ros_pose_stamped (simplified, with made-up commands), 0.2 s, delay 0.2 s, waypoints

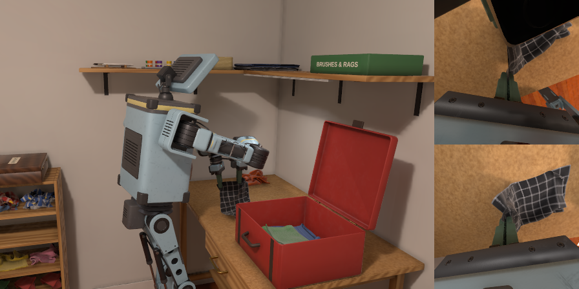R 416 -36 156, -1 0 -100, -18 -98 0, 3. L 329 12 131, 13 -16 -98, -73 -68 1, 2. Base. Camera -676 -1650 767, 50 84 -21, 86 -50 2
right_pose: {position: {x: 0.4157, y: -0.0356, z: 0.1564}, orientation: {x: 0.996, y: -0.088, z: -0.003, w: 0.001}}
right_gripper: {position: 0.0025}
left_pose: {position: {x: 0.3293, y: 0.0116, z: 0.1308}, orientation: {x: 0.913, y: -0.396, z: 0.090, w: 0.047}}
left_gripper: {position: 0.0022}
base: {forward: 0.0000, left: 0.0000, turn_left: 0.000}

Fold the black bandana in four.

right_pose: {position: {x: 0.4171, y: -0.0439, z: 0.1561}, orientation: {x: 0.997, y: -0.079, z: -0.001, w: 0.002}}
right_gripper: {position: 0.0040}
left_pose: {position: {x: 0.3211, y: -0.0048, z: 0.1342}, orientation: {x: 0.959, y: -0.275, z: 0.057, w: 0.030}}
left_gripper: {position: 0.0001}
base: {forward: 0.0001, left: 0.0001, turn_left: 0.001}
